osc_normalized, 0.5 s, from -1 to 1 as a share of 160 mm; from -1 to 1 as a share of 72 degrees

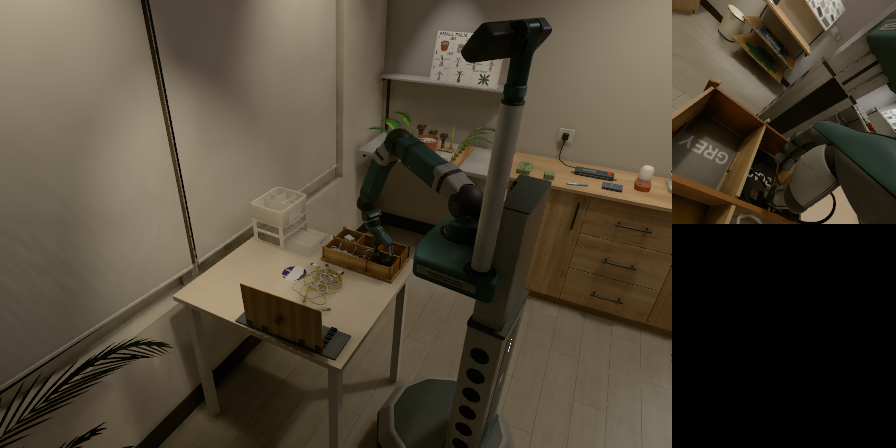R 425 -147 72, 5 12 -99, -98 19 -3, 31, tips 15 23 124, 24 69 125, 7 69 125. Base. Camera -329 1239 1151, 50 -70 -51, -82 -58 0

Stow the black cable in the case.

[0.052, -0.007, 0.135, 0.000, -0.001, 0.007, 0.39, 0.001, 0.008, -0.001, 0.000, 0.000, 0.000, 0.000, 0.000, 0.000, 0.000, 0.000, 0.000]
